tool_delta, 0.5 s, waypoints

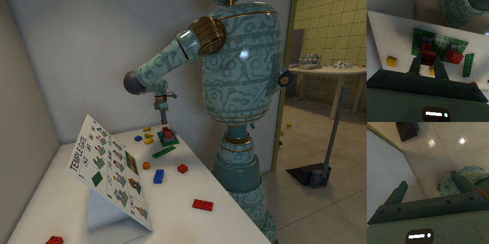R 416 508 1178, 45 89 6, 8 3 -100, 110. L -144 382 1018, 1 100 0, 30 0 -95, 30. Base. Camera 1240, -3 37 93, 100 8 0

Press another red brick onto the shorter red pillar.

R500500500 L502493523500500501470 B500500500
